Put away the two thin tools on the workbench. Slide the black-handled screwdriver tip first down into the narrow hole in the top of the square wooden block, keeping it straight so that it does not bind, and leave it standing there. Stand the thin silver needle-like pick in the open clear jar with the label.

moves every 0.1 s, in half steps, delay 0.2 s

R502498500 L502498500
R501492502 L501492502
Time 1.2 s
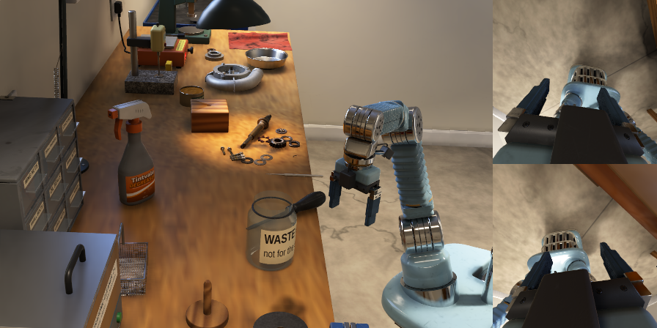C528 R568695565500600500431500572094e607664629 L638685492500600500431500572094e699665526

R501478502e499482498 L501478502e498482500
R500460500e500464498 L500460502e498464500
R500448500e499452498 L500448500e496452499
R502446500e499452496 L502446500e496454499
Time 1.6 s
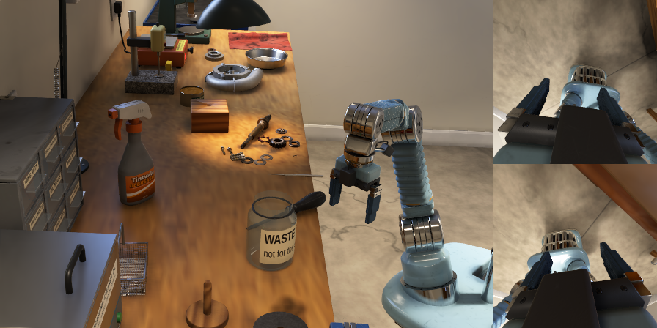C528 R568692565500600500431500572094e607663628 L638682492500600500431500572094e699664526

R501450502e500454498 L502450500e498456500
R502464500e501458502 L501464502e504458501
hold
hold
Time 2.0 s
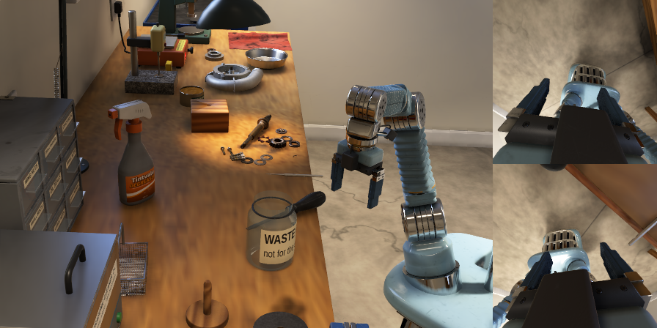C528 R568682565500600500431500572094e607653628 L638672492500600500431500572094e698655526

R501498502 L502498500
hold
hold
R502496500500498500477
R500494500500494502500
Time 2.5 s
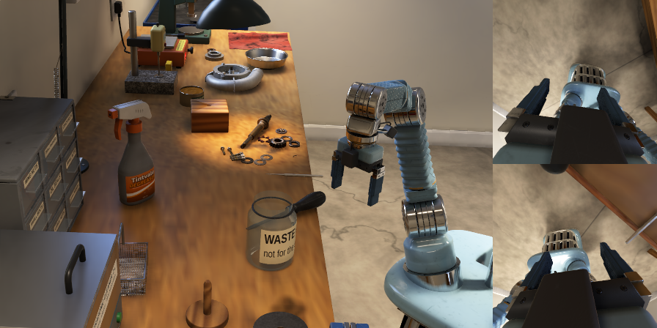C528 R568682565500600500431500572094e607650629 L638672492500600500431500572094e699652526

R500490500499486504500
R500484500497472505500
R498480500496458507500
R495474497497444512500
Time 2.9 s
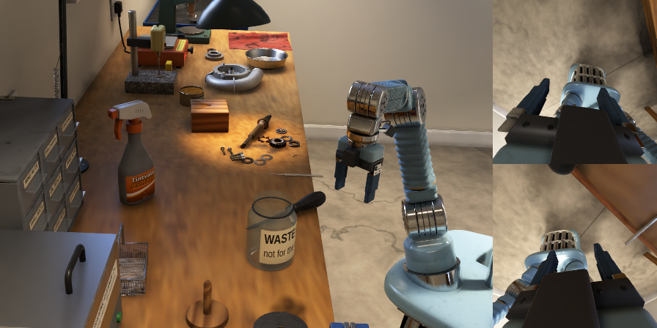C528 R567681565499600500426499567071e607650629 L638672492500600500431500572094e699652526

R495468495499432514500
R494466492498424516500
R492466492500422516500
R488468489502422519500
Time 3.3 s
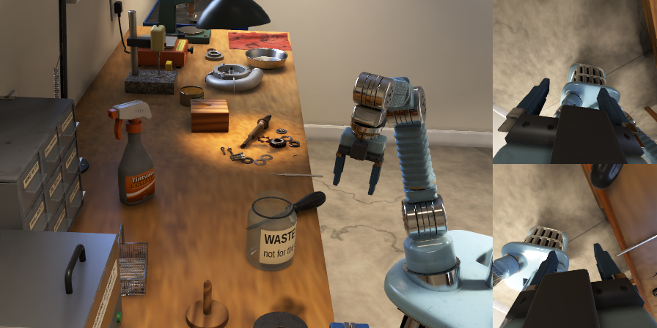C528 R566675564492600496405493532071e607650629 L638672492500600500431500572094e699652526

R487468487503422521500
R483470484505422522500
R482472481507420522500
R480476479509422523500
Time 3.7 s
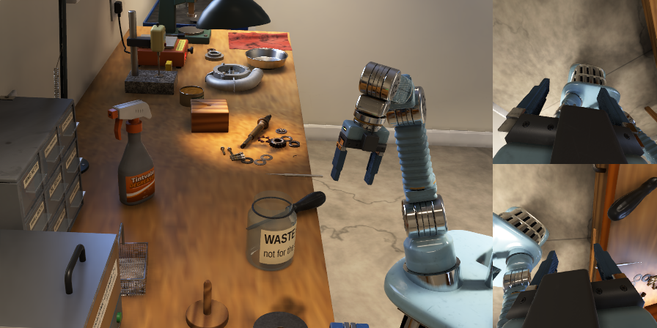C528 R564669561482598490405481477071e608650629 L638672492500600500431500572094e699652526

R476476478509424525500
R473478475510424527500
R470480472514426528500
R467482467516426528500
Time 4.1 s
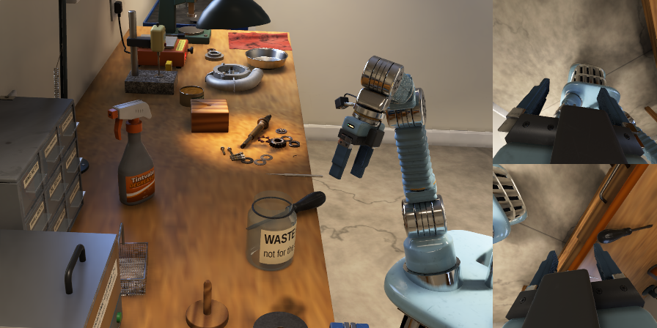C528 R559665557474595484434470431071e607650626 L638672492500600500431500572094e699652526

R465484465518426529500
R464484463517428531500
R462486462519428531500
R458488459521430532500
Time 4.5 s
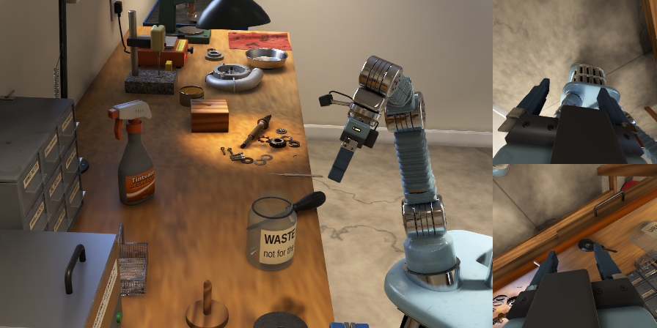C528 R552662550465591479484472405071e606651622 L638672492500600500431500572094e699652526

R458488459521434532500
R465490465520442529500
R471492473517454525500
R480492481510468517500
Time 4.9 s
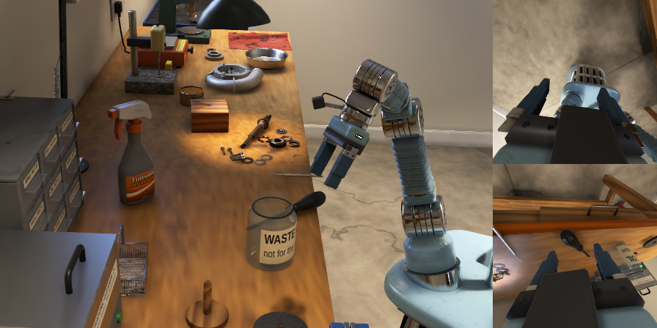C528 R543660542458587474534488407071e603653615 L638672492500600500431500572094e699652526

R488494489505480512500
R495494497503490507500
hold
hold
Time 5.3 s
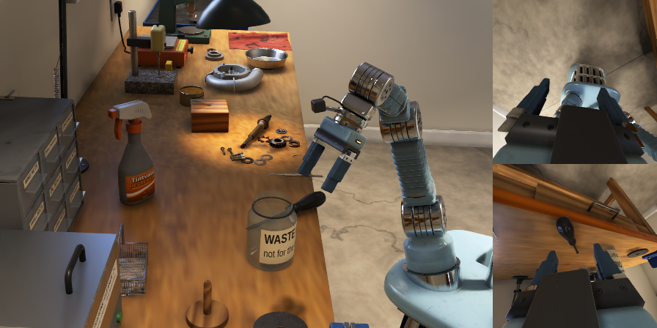C528 R540659538454584471553500415071e601654612 L638672492500600500431500572094e699652526

R502498500
hold
hold
hold
R503494503
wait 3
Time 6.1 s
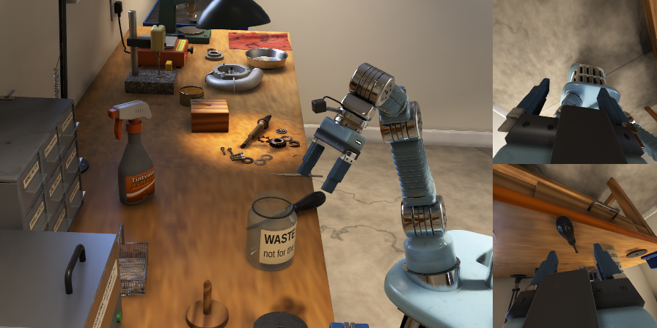C528 R540659538454584471554500416071e601654612 L638672492500600500431500572094e699652526

R494504501503500497471
R488514499506498491500
R477532494510498484500
R469542493513498480500
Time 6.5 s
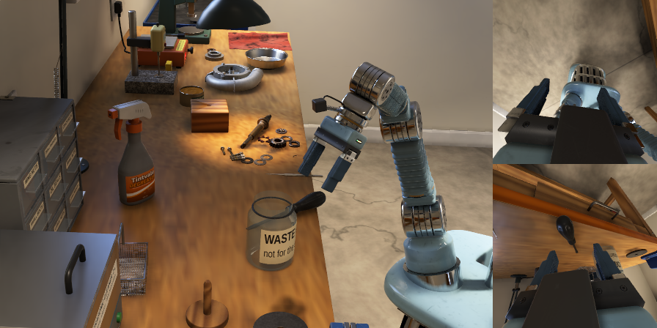C528 R539659538454584471554500416063e601654611 L638672492500600500431500572094e699652526

R463548489513498480500
R467546490512498482500
R479538493507498487500
R487532495
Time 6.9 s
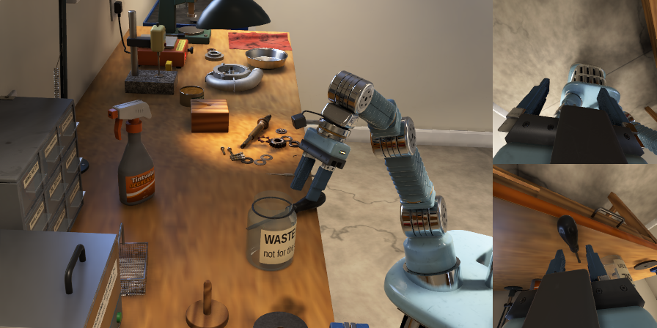C528 R534667536466591477555500417042e594661599 L638672492500600500431500572094e699652526

R494518499
R496510501
R500504500
hold
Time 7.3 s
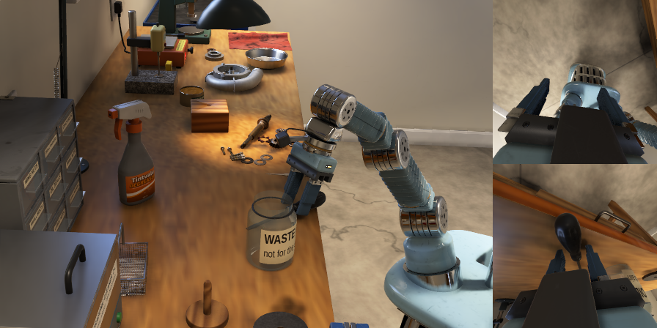C528 R530675535471594480556500417042e590665595 L638672492500600500431500572094e699652526

hold
hold
R501496502500500500460
R501496502500500500460
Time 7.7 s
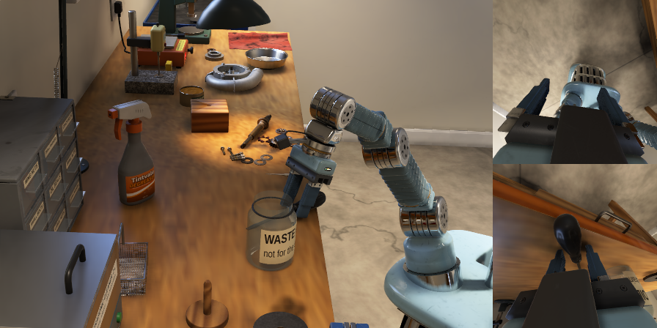C528 R530675534471594480556500417042e590665596 L638672492500600500431500572094e699652526

R502498500500500500462
hold
hold
hold
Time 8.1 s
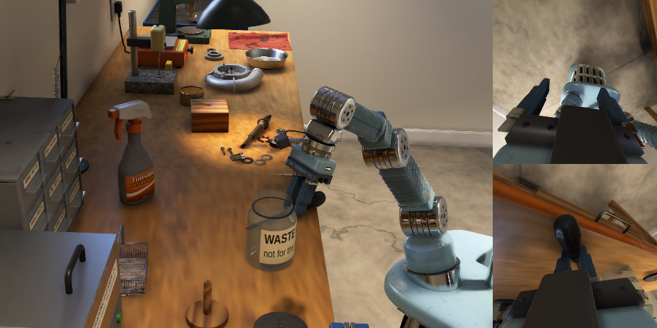C528 R530675534471594480556500417021e590665596 L638672492500600500431500572094e699652526

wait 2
R501492502500500502504
R503486505
R506472510495504505500
R507462516492508508500
R504452528488520509500
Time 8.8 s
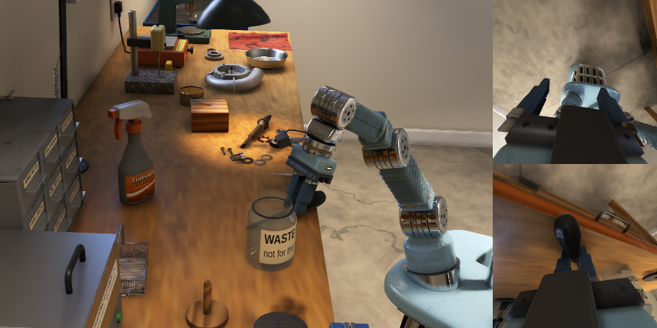C528 R530674535470593480556500417021e591665595 L638672492500600500431500572094e699652526

R499450539483532510500
R491452555477548509500
R486456569473558510500
R480460575469566509500
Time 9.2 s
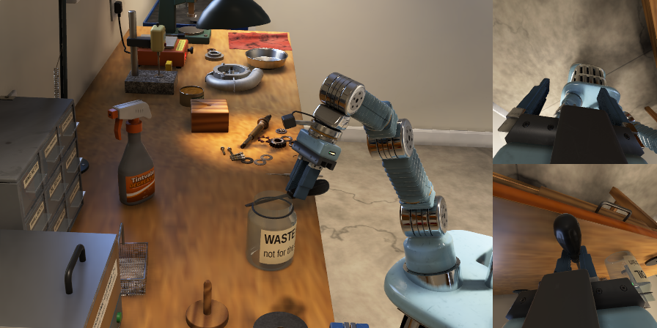C528 R530666539462590477545496411021e594660602 L638672492500600500431500572094e699652526

R479462579465570508500
R479462579461570507500
R479462581459568509500
R479462579456566510500
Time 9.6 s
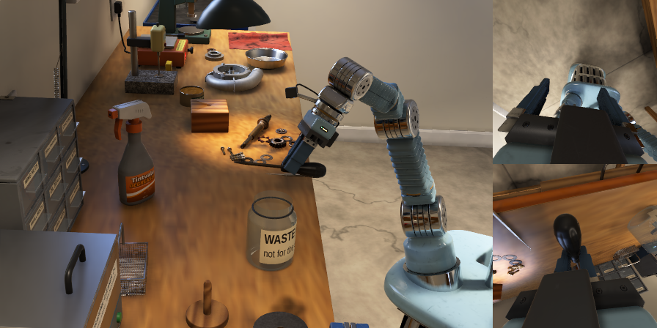C528 R526659554447582479503478403021e600654618 L638672492500600500431500572094e699652526

R479464581454564512500
R479464579450562513500
R479466581447562514500
R481466580445558516500
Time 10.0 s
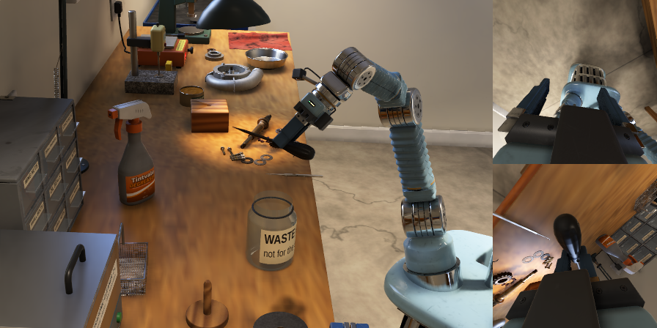C528 R522652570432572484464449422021e605651631 L638672492500600500431500572094e699652526

R481466582443556515500
R481466582441552517500
R481468580439550516500
R481470580436548520500
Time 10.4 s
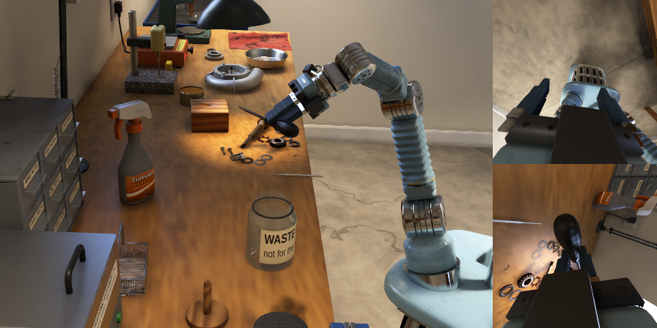C528 R516645588419558490447420473021e610652647 L638672492500600500431500572094e699652526

R483470580436544520500
R483470580435540522500e516514553
R483470580433538523500
R481472580431536523500
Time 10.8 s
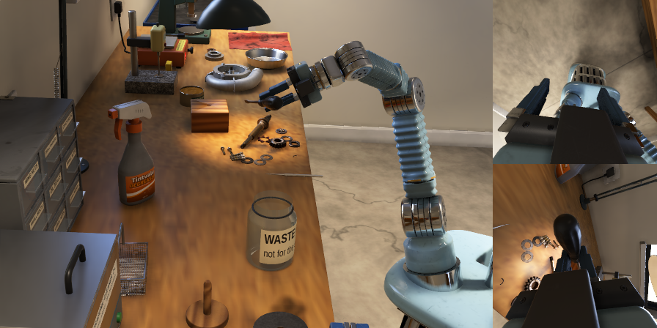C528 R513640602411545495455413520021e613653655 L638672492500600500431500572094e699652526

R483474580429532524500
R483474580428528526500
R485474581428526526500
R484474578428522526500
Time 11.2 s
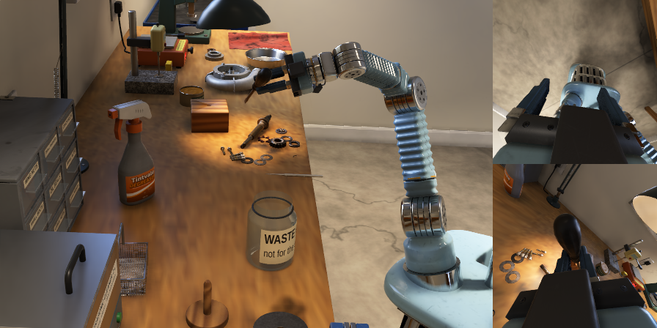C528 R509635618404528501480429568021e617656665 L638672492500600500431500572094e699652526

R482474578430518527500e516512528
R478480569439514525500e508510520
R474484560448512519500
R468488542463510508500
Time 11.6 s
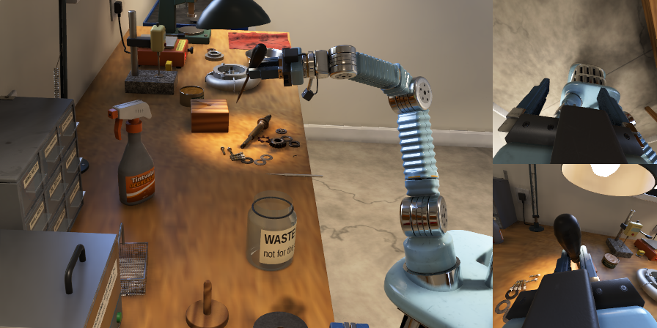C528 R504630636401510507505475597021e622659672 L638672492500600500431500572094e699652526

R460492532475506500500
R453498518485504492500
R450502511492502490500
R458502504498500489500
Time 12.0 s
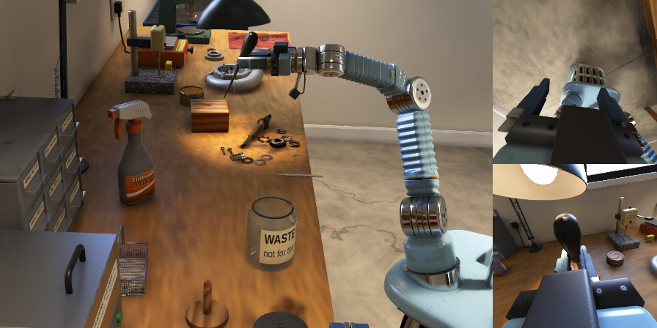C528 R497629644401508511511497599021e620658670 L638672492500600500431500572094e699652526

R466500504500500490500
R479496503
R487496501501500496500
hold
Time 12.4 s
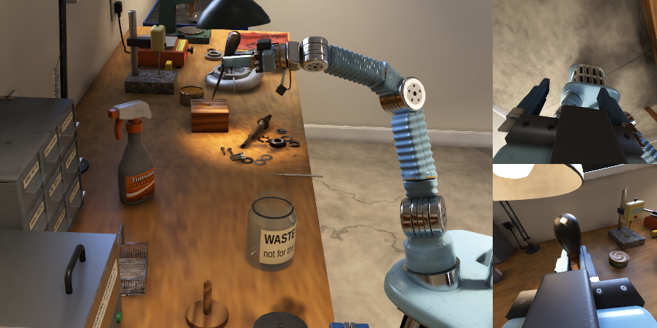C528 R487630646402516511511500599021e612656661 L638672492500600500431500572094e699652526

hold
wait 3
R502498500498500500500
R500502498
R499506498499500496500
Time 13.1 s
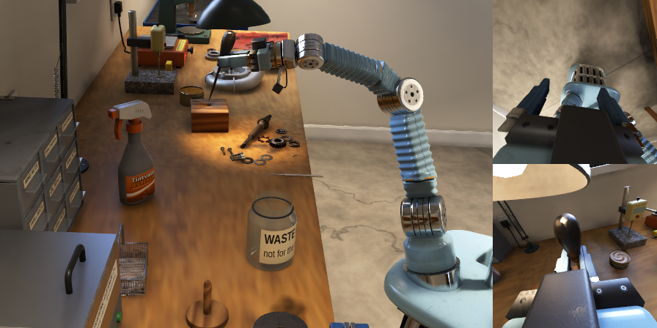C528 R486630646402517511511499599021e612655660 L638672492500600500431500572094e699652526

R496508499499502494500
R494510501498502491500
R492510500498500489500
R489508502499500487500
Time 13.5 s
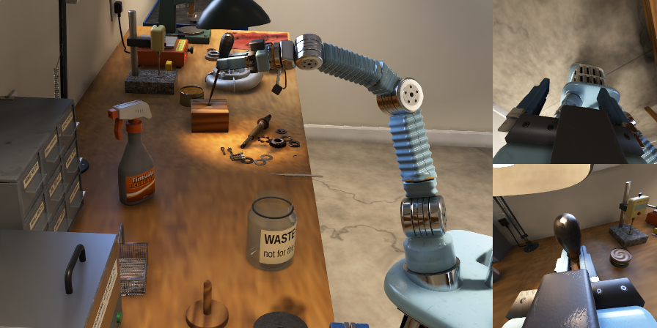C528 R485632646403520512512500599021e611655659 L638672492500600500431500572094e699652526

R489506504499500487500
R489504504497500485500
R489502504497500485500
R489504502497500485500
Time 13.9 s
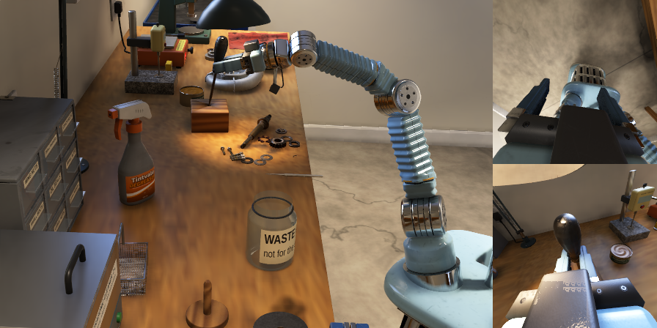C528 R482634646405528511512500599021e608654654 L638672492500600500431500572094e699652526

R487506501499500487500
R490510500499500487500
R492514500498500489500
R498524501499500494500
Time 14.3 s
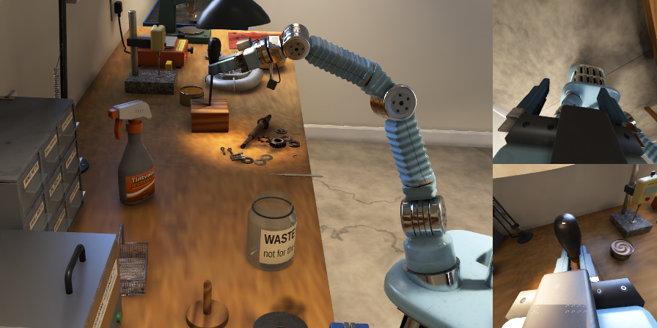C528 R480636646408539511512501599021e602653644 L638672492500600500431500572094e699652526

R502530500
R506530499
R506526499
R506518499500500502500
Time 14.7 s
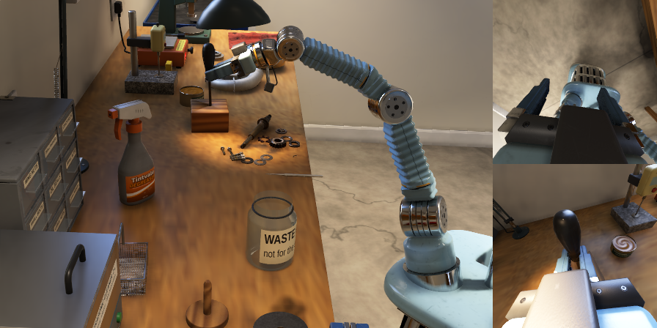C528 R478641646411543511512500599020e601654642 L638672492500600500431500572094e699652526

R507510497499500504495
R507504497
R506498499501500502495
R504496501502500500497
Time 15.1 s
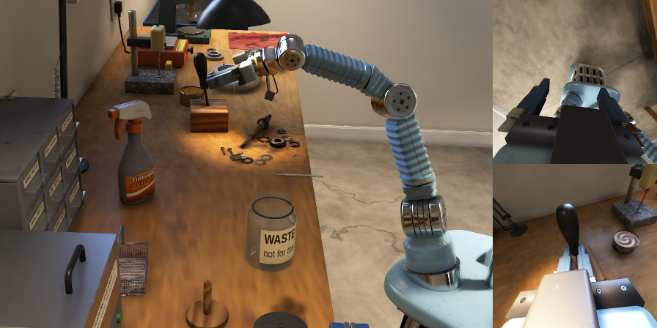C528 R479646646410542511512501599014e604654648 L638672492500600500431500572094e699652526

R504496501500500500500
R502496500500500500540
R502496499500500500540
R502496500500500500539
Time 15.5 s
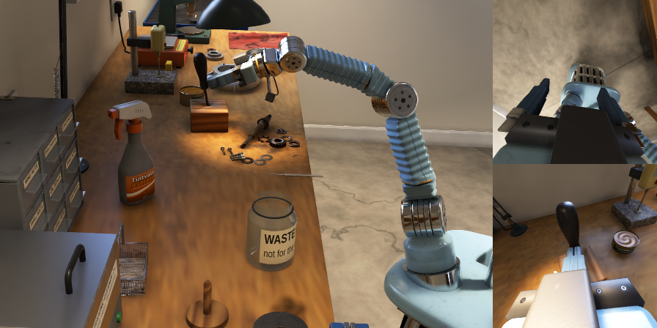C528 R479646646410541511512500599002e605654649 L638672492500600500431500572094e699652526

R504496501
hold
hold
R506496499500500500523
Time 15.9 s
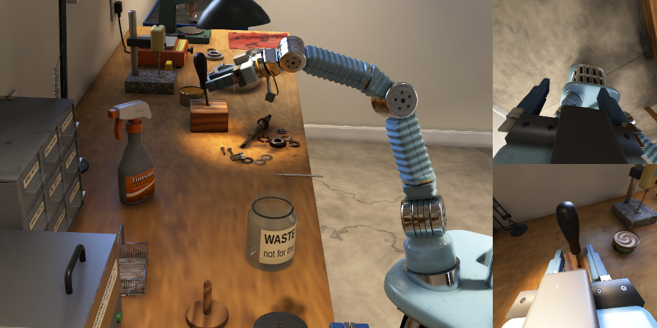C528 R479646646410542511512500599047e605654649 L638672492500600500431500572094e699652526

R513494499
R525494498
R543490494
R560488491502498500500
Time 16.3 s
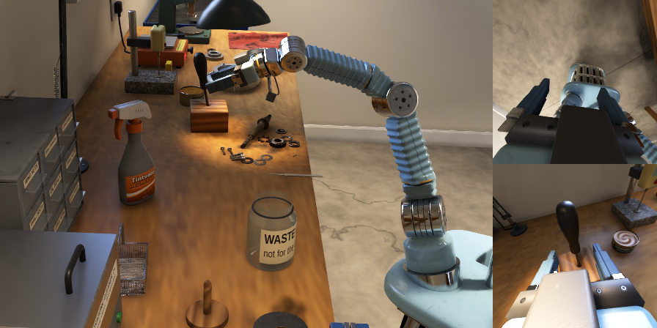C528 R480646646410542511512500599070e606654650 L638672492500600500431500572094e699652526

R572486484509494498500
R577488477520490494491
R575492468531484489500
R569498459545476484500
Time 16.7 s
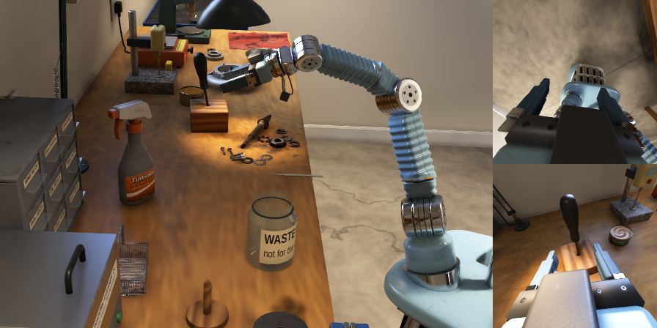C528 R490645644410542510510498599070e611656661 L638672492500600500431500572094e699652526

R559504450554468480500
R552506444560464479500
R549508442565460478500
R549508442565458478500
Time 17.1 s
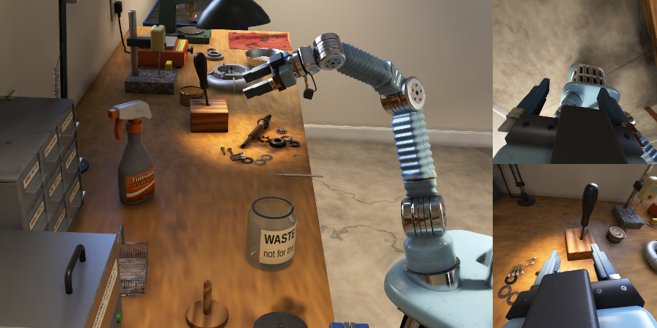C528 R504644636412547509494470595061e615657666 L638672492500600500431500572094e699652526

R551510442565456478500
R550510444563456478500
R548512444561454477500
R548512444558452479500
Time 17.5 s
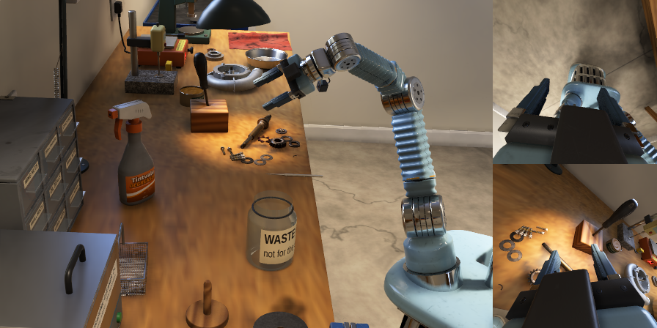C528 R514647625417556508462435567061e614656663 L638672492500600500431500572094e699652526

R548514444556448480500
R548514444556446480500
R550516444556446480500
R551516442556446480500
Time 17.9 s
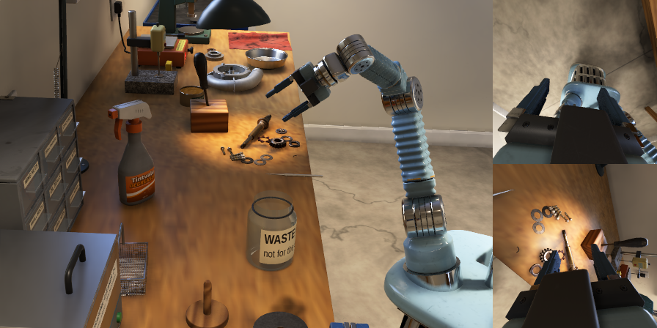C528 R523650613424565506437424519061e613655659 L638672492500600500431500572094e699652526

R551518442554444482500
R548518444550442481500
R550520446548440480500
R550520444547438482500
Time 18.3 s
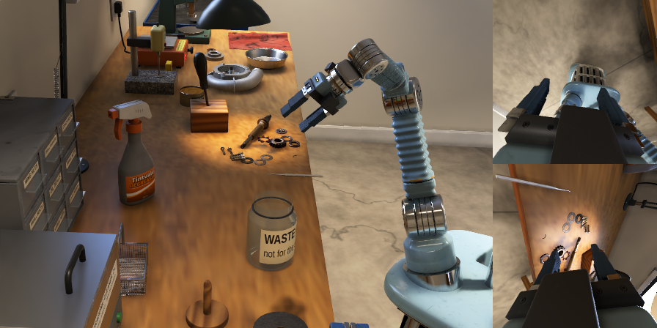C528 R533653601431572505431437465061e612653654 L638672492500600500431500572094e699652526

R550522444547436484500
R548522446545438484500
R548522446541438483500
R545520449537440484500
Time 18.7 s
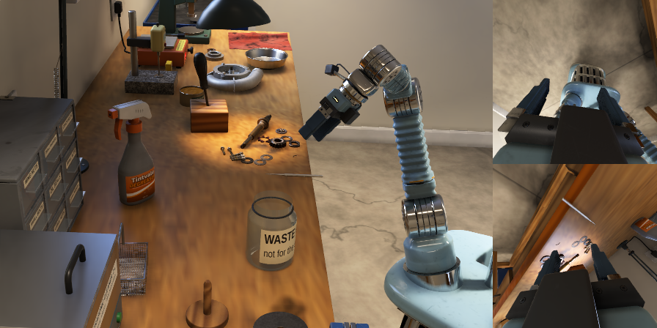C528 R543658590439579503450464421061e611652649 L638672492500600500431500572094e699652526

R539518458532448487500
R530514468523460491500
R521508480514474493500
R513502489509486496500
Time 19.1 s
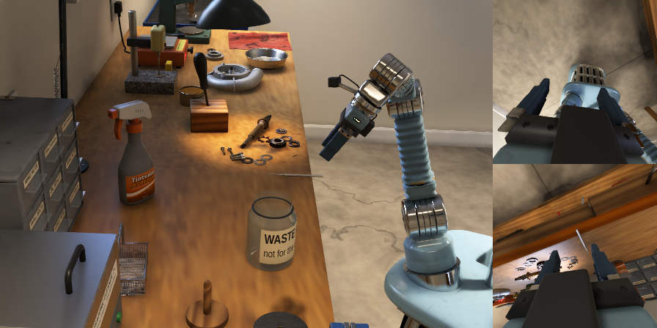C528 R551663580447585502485492401061e610651643 L638672492500600500431500572094e699652526

R505498495504494499500
R502498499
hold
hold
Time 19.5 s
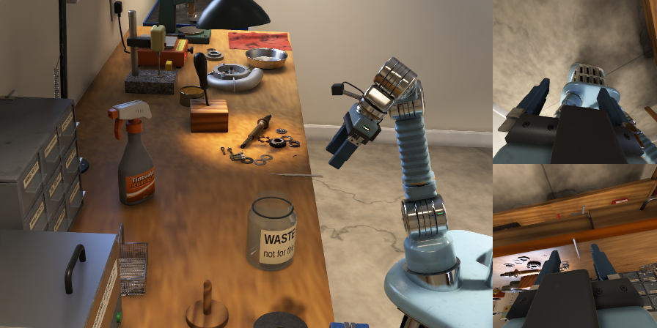C528 R554664576450586502498501400061e610650641 L638672492500600500431500572094e699652526

R500504502499500496462
R495512503498500489500
R489528504500498484500
R485538503499498479500
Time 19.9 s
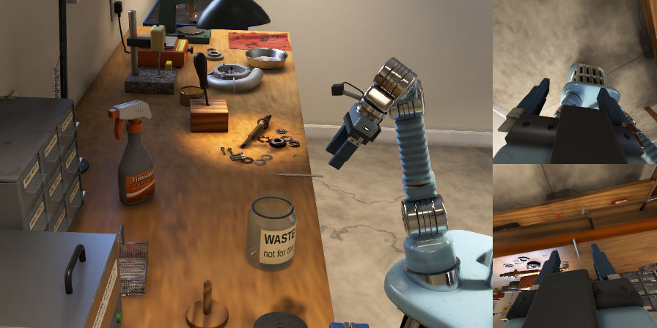C528 R554665576450587501498500400056e610651641 L638672492500600500431500572094e699652526

R485542503499498479500
R487538503500500484500
R489532502
R494524501499500496500
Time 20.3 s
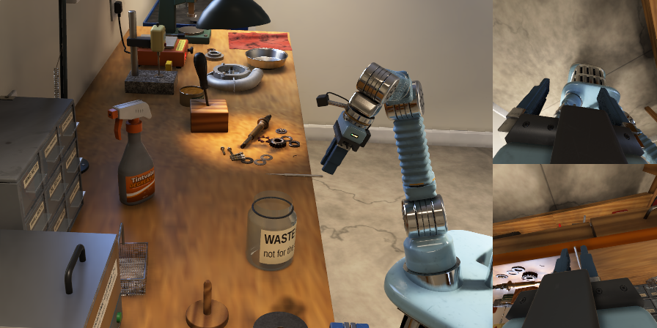C528 R551672577462593500499500400023e609651640 L638672492500600500431500572094e699652526

R496514501
R498506501500500500500
R500502502
hold
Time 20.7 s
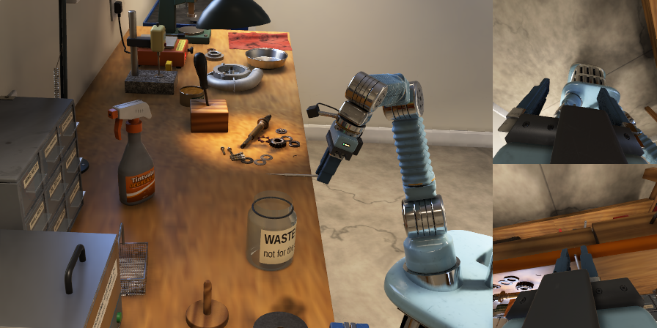C528 R549678577467594500499500400023e608651640 L638672492500600500431500572094e699652526

hold
R502496500500500500477
hold
hold
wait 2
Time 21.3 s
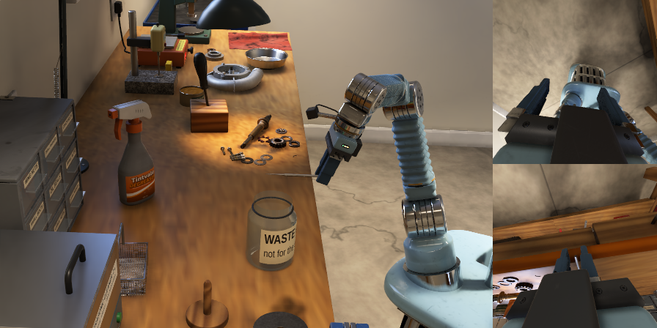C528 R549678577466594500499500400023e608651640 L638672492500600500431500572094e699652526

hold
hold
hold
hold
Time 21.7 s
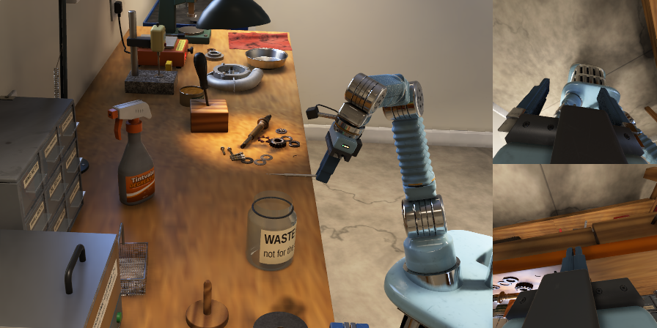C528 R549678577466594500499500400004e608651640 L638672492500600500431500572094e699652526

hold
R502492500500500500506
R502484500
R500472498498502501500
R499462494493506504500
R497448485484514507500
R497438477475524509500
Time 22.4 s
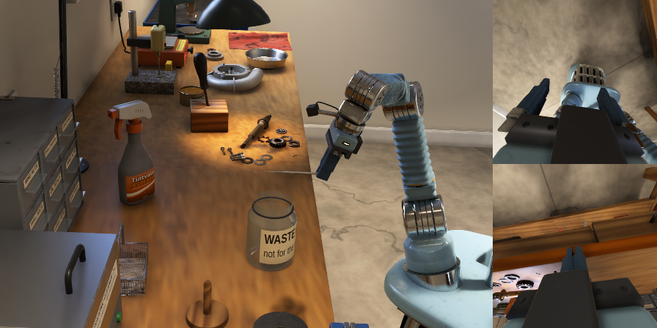C528 R549676577466594500498500400004e608651639 L638672492500600500431500572094e699652526

R496434466462534512500
R494434457454542514500
R491434453445546514500
R490434448440548510500
